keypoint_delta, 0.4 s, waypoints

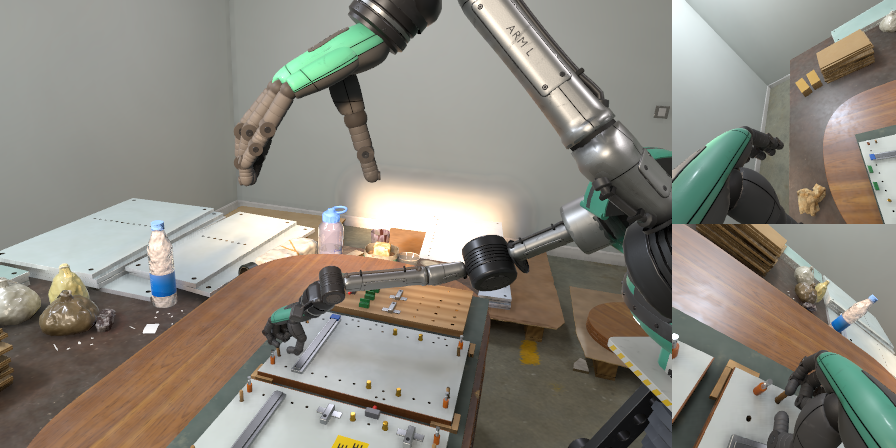R -103 660 991, -4 100 1, -86 -4 50, 9, tips 17 30 106, 18 65 106, 6 43 74, -10 40 66, -21 39 60. L -21 115 484, 0 100 0, 100 0 4, 96, tips 15 12 123, 21 -106 124, 4 -106 125, -13 -107 122, -28 -104 102. Base. Camera 884, 1 33 94, 100 -2 0

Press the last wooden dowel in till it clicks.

R497502501513498497505500502t500500500i497509509m500501499l500500500 L495502503500499500500500500 B500500500
